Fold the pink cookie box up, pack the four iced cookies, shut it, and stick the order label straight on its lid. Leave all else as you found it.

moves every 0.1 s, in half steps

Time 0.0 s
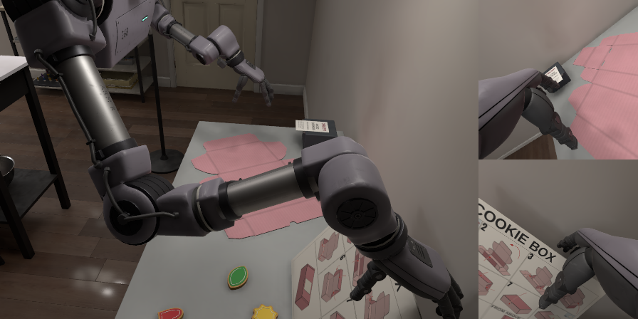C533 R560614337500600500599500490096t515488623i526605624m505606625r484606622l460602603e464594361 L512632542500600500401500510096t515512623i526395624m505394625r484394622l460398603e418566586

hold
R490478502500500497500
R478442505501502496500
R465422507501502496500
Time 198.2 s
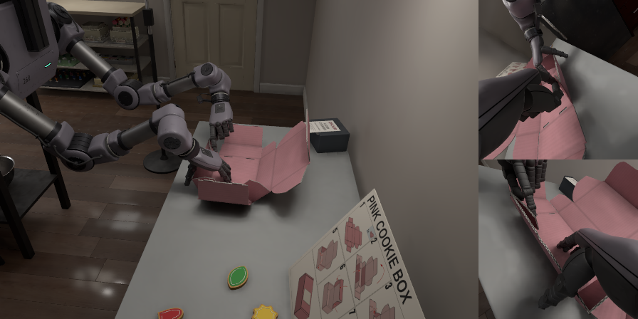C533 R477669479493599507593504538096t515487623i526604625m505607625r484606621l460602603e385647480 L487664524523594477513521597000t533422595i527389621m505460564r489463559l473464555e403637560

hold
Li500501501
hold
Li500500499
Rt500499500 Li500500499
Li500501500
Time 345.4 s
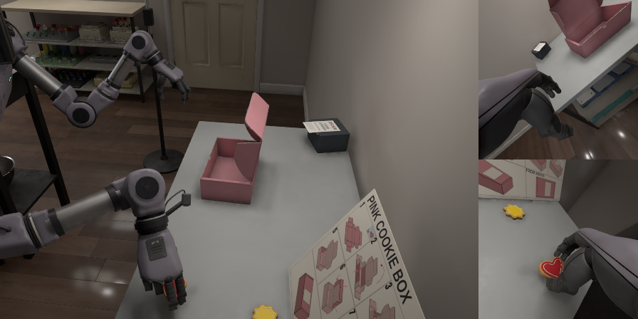C533 R468661376500600504541504409046t515516624i523577626m505578625r488542558l473539553e380623368 L439643568500600500402500522070t515496624i524411625m505411625r489460566l473462559e367645539

R511496570507464501500
R510496574507464501500
R509496576506464500500
R509494576506466500500
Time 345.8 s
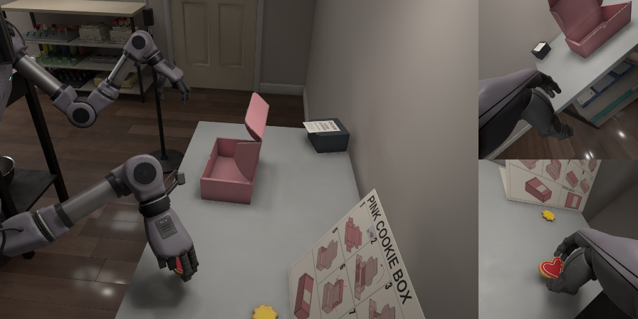C533 R470660392498600508564508424046t515516624i523577626m505578625r488542558l473539553e381631374 L439643568500600500402500522070t515496624i524411625m505411625r489460566l473462559e367645539

R509492576506466500500
R509490579505466497500
R509490582504466495500
R509486584504464495500
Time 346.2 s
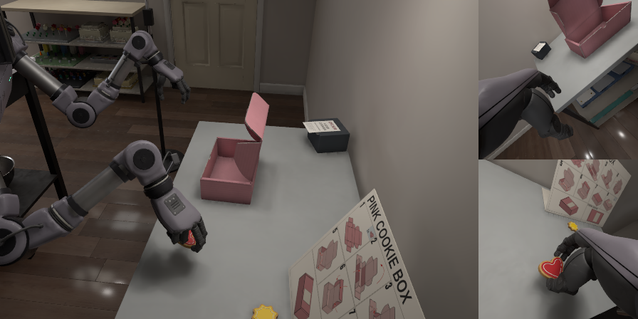C533 R471657410497599510582508443046t515516624i523577626m505578625r488542558l473539553e383642387 L439643567500600500402500522070t515496624i524411625m505411625r489460566l473462559e367645539

R508484586504464495500
R510482587502466494500
R511480589501464496500
R511478591501464496500
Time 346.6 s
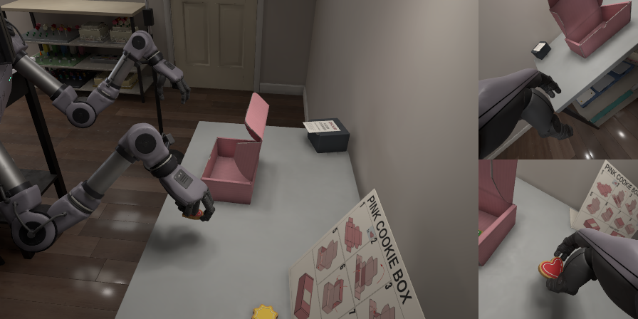C533 R473653429498599511595506468046t515516624i523577626m505578625r488542558l473539553e388650405 L439643568500600500402500522070t515496624i524411625m505411625r489460566l473462559e367645539

R512478587501466496500
R513480583501466496500
R517480585500464494500
R518482587500464494500
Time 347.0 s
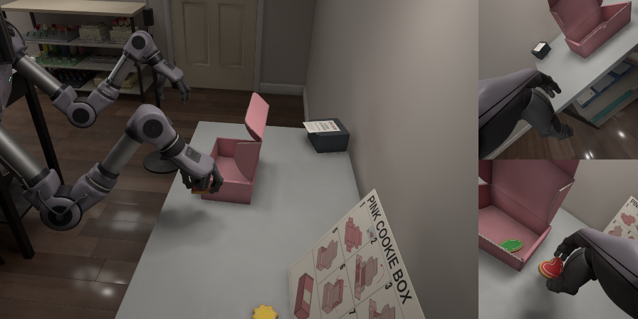C533 R477649448499599511600502494046t515516624i523577626m505578625r488542558l473539553e393653426 L439643567500600500402500522070t515496624i524411625m505411625r489460566l473462559e367645539

R521486584498466496500
R523488578497466495500
R524492576495466496500
R526496577497466497500
